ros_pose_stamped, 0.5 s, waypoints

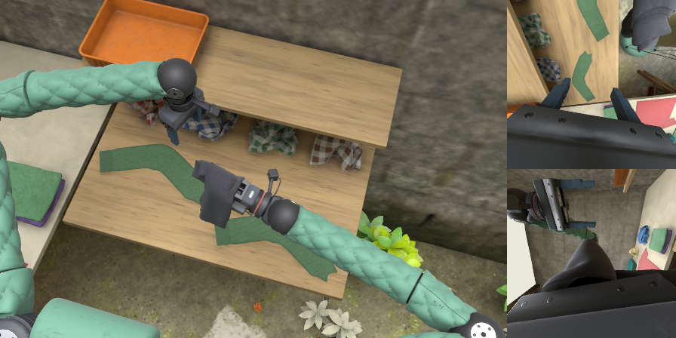R 572 -44 432, 16 97 21, 26 16 -95, 5. L 671 53 458, 0 0 -100, -93 36 0, 75. Base. Camera -19 -317 1705, 45 12 -89, 28 -96 1
right_pose: {position: {x: 0.5724, y: -0.0440, z: 0.4322}, orientation: {x: -0.629, y: -0.022, z: -0.153, w: 0.762}}
right_gripper: {position: 0.0049}
left_pose: {position: {x: 0.6712, y: 0.0527, z: 0.4581}, orientation: {x: -0.568, y: 0.823, z: 0.001, w: 0.001}}
left_gripper: {position: 0.0748}
base: {forward: 0.0000, left: 0.0000, turn_left: 0.000}

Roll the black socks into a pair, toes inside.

right_pose: {position: {x: 0.5856, y: -0.0475, z: 0.4119}, orientation: {x: -0.653, y: 0.138, z: -0.044, w: 0.743}}
right_gripper: {position: 0.0000}
left_pose: {position: {x: 0.6713, y: 0.0529, z: 0.4577}, orientation: {x: -0.568, y: 0.823, z: 0.001, w: 0.001}}
